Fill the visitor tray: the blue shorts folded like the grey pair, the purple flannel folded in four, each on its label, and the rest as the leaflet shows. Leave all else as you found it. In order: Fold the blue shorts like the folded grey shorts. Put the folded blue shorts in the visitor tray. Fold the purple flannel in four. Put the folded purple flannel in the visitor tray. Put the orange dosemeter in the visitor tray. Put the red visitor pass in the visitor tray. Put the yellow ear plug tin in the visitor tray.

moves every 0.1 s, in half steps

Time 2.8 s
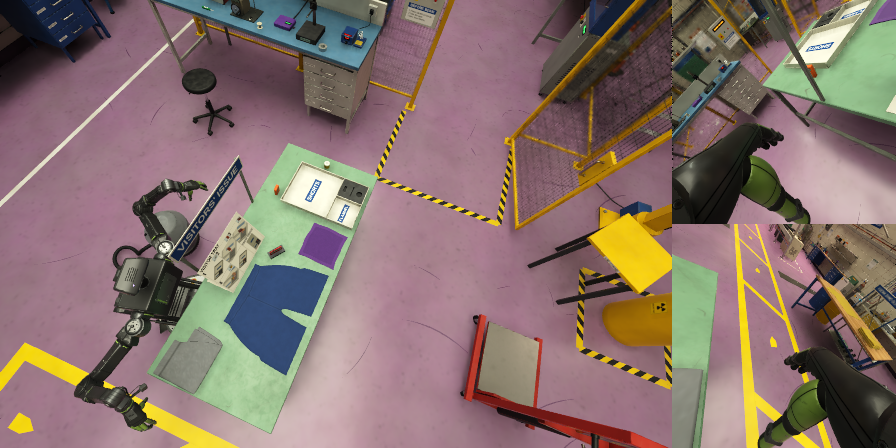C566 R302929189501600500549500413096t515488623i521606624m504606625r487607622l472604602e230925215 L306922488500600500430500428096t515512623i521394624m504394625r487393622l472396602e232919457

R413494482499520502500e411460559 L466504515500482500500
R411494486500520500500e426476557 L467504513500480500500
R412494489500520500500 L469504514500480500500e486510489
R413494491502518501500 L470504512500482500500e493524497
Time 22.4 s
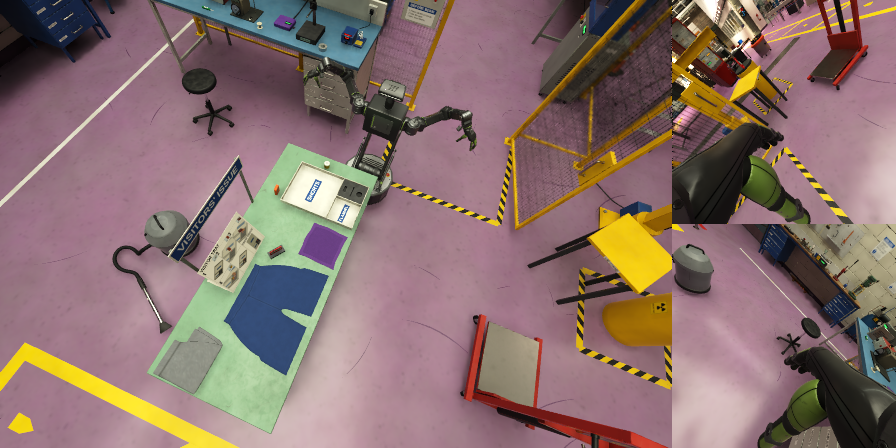C566 R485908729500600500401500517096t515488623i521606624m504606625r487607622l472604602e554908760 L767908601500600500423500564096t515512623i521394624m504394625r487393622l472396602e744908674

B500541499
B499536499
B499530499
B500525499
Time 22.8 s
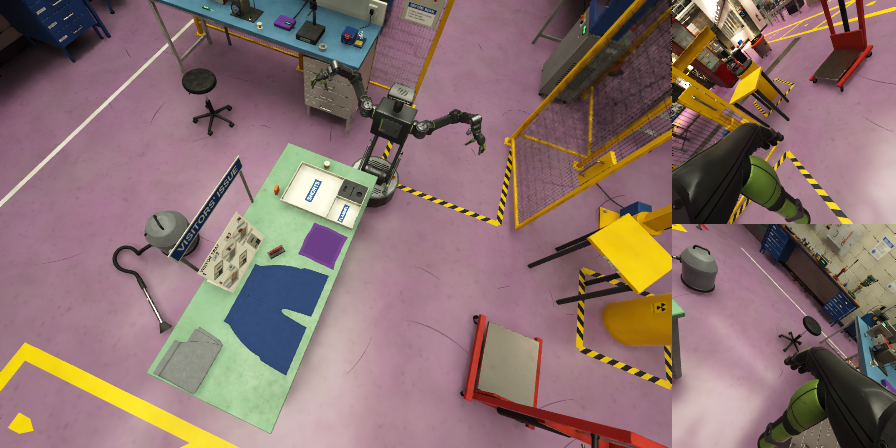C566 R499908723500600500401500517096t515488623i521606624m504606625r487607622l472604602e569908754 L781908594500600500423500564096t515512623i521394624m504394625r487393622l472396602e758908667

B500519499
B500513500
B500506500
B501505499
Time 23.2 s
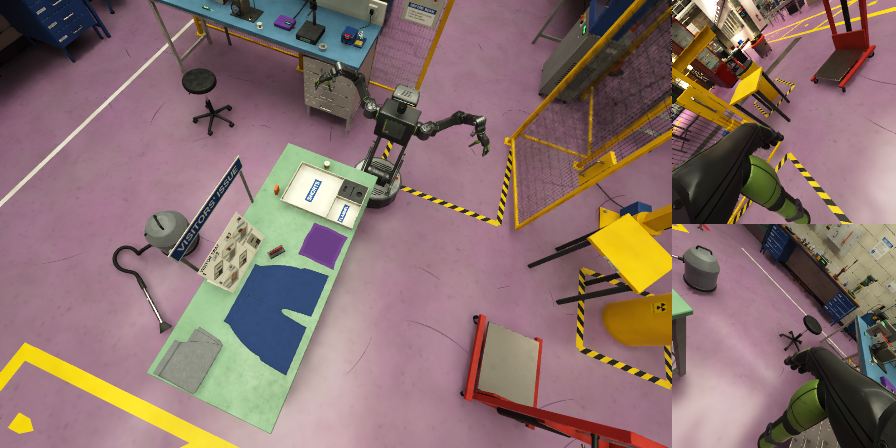C566 R505908721500600500401500517096t515488623i521606624m504606625r487607622l472604602e574908752 L786908591500600500423500564096t515512623i521394624m504394625r487393622l472396602e764908665

B502510496
B504520493
B507532488
B509543484
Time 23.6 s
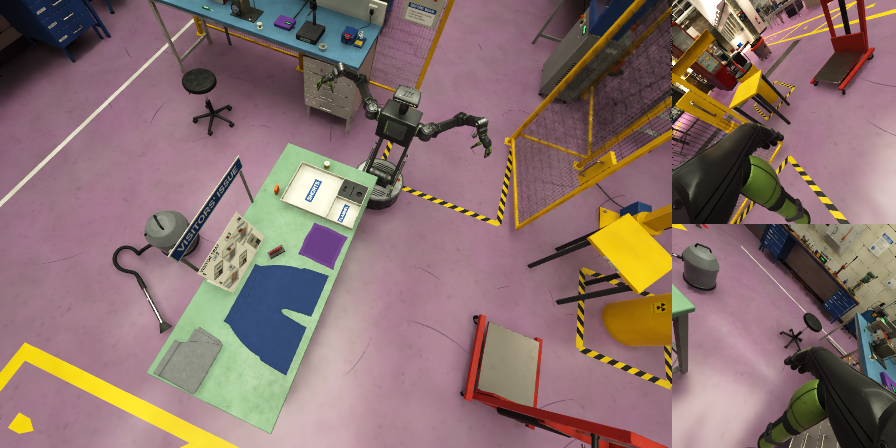C566 R511909720501600500402501519096t515488623i521606624m504606625r487607622l472604602e583908748 L790907585501600499425501566096t515512623i521394624m504394625r487393622l472396602e770908657

B511551481
B512556480
B514560478
B514562477
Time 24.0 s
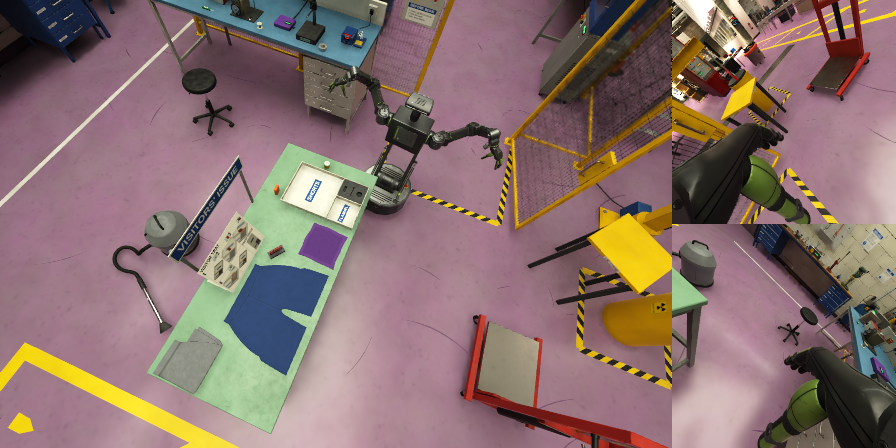C566 R535908712500600500403500525096t515488623i521606624m504606625r487607622l472604602e607908737 L805908561500600499429500570096t515512623i521394624m504394625r487393622l472396602e789908635

B514563476
B514560477
B513557479
B511551481
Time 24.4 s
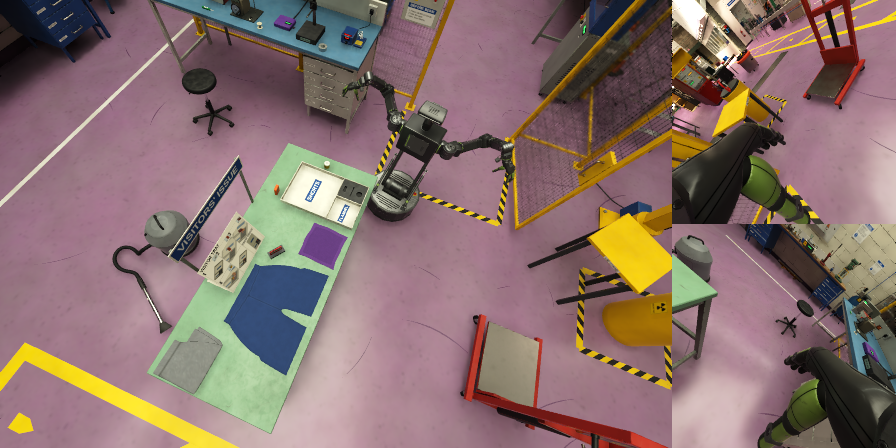C566 R560908703500600500405500531096t515488623i521606624m504606625r487607622l472604602e633908723 L819909533500600500434500575096t515512623i521394624m504394625r487393622l472396602e808908609

B510544484
B508535487
B505525491
B503514495
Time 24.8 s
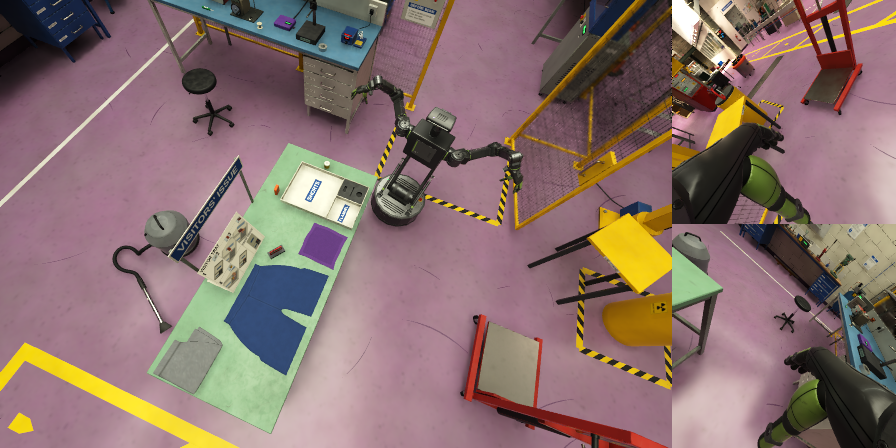C566 R575908697500600500406500535096t515488623i521606624m504606625r487607622l472604602e649909714 L827909516500600500437500578096t515512623i521394624m504394625r487393622l472396602e819908593

B503506498
B507506496
B515513492
B525521487
